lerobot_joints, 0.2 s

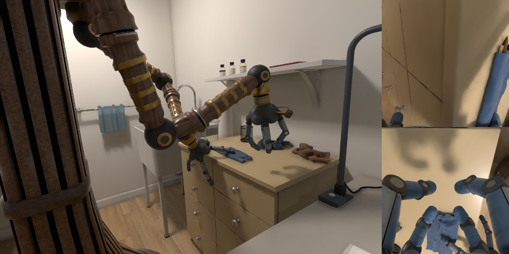R joints -34 15 44 110 -9 -110 -148, 635 -272 255, 17 0 -99, -69 71 -12, 48, tips 0 -34 178, 34 0 179, 0 34 178, -34 0 179. L joints 19 64 -137 101 12 -80 -10, 581 55 98, 65 13 -75, 46 72 52, 195, tips 0 137 159, 138 0 162, 0 -138 162, -138 1 162. Torso joints 464. Base. Camera 0 -781 494, 48 86 -18, 86 -50 -7
{"right_j1.pos": -34.4, "right_j2.pos": 15.0, "right_j3.pos": 44.2, "right_j4.pos": 109.7, "right_j5.pos": -9.3, "right_j6.pos": -110.2, "right_j7.pos": -148.5, "right_grip.pos": 25, "right_thumb_x.pos": 0.0, "right_thumb_y.pos": -34.1, "right_thumb_z.pos": 178.3, "right_index_x.pos": 34.1, "right_index_y.pos": -0.1, "right_index_z.pos": 178.6, "right_middle_x.pos": -0.2, "right_middle_y.pos": 33.9, "right_middle_z.pos": 178.4, "right_ring_x.pos": -34.3, "right_ring_y.pos": 0.4, "right_ring_z.pos": 178.8, "left_j1.pos": 19.1, "left_j2.pos": 64.2, "left_j3.pos": -136.6, "left_j4.pos": 100.9, "left_j5.pos": 11.8, "left_j6.pos": -80.4, "left_j7.pos": -10.2, "left_grip.pos": 100, "left_thumb_x.pos": 0.0, "left_thumb_y.pos": 137.1, "left_thumb_z.pos": 158.8, "left_index_x.pos": 138.1, "left_index_y.pos": 0.0, "left_index_z.pos": 161.6, "left_middle_x.pos": 0.2, "left_middle_y.pos": -137.7, "left_middle_z.pos": 161.8, "left_ring_x.pos": -138.0, "left_ring_y.pos": 1.0, "left_ring_z.pos": 161.6, "t1.pos": 463.7, "forward.pos": 0.0, "left.pos": 0.0, "turn_left.pos": 0.0}

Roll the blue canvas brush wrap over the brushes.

{"right_j1.pos": -34.4, "right_j2.pos": 15.0, "right_j3.pos": 44.2, "right_j4.pos": 109.7, "right_j5.pos": -9.3, "right_j6.pos": -110.2, "right_j7.pos": -148.5, "right_grip.pos": 25, "right_thumb_x.pos": 0.0, "right_thumb_y.pos": -34.1, "right_thumb_z.pos": 178.3, "right_index_x.pos": 34.4, "right_index_y.pos": -0.1, "right_index_z.pos": 178.8, "right_middle_x.pos": -0.5, "right_middle_y.pos": 34.8, "right_middle_z.pos": 178.9, "right_ring_x.pos": -34.2, "right_ring_y.pos": 0.5, "right_ring_z.pos": 178.9, "left_j1.pos": 18.9, "left_j2.pos": 64.2, "left_j3.pos": -136.5, "left_j4.pos": 101.0, "left_j5.pos": 12.2, "left_j6.pos": -80.6, "left_j7.pos": -10.5, "left_grip.pos": 100, "left_thumb_x.pos": 0.0, "left_thumb_y.pos": 137.1, "left_thumb_z.pos": 158.8, "left_index_x.pos": 138.0, "left_index_y.pos": 0.0, "left_index_z.pos": 161.1, "left_middle_x.pos": 0.3, "left_middle_y.pos": -138.3, "left_middle_z.pos": 161.3, "left_ring_x.pos": -138.5, "left_ring_y.pos": -0.2, "left_ring_z.pos": 161.7, "t1.pos": 463.6, "forward.pos": 0.2, "left.pos": -0.1, "turn_left.pos": 0.0}
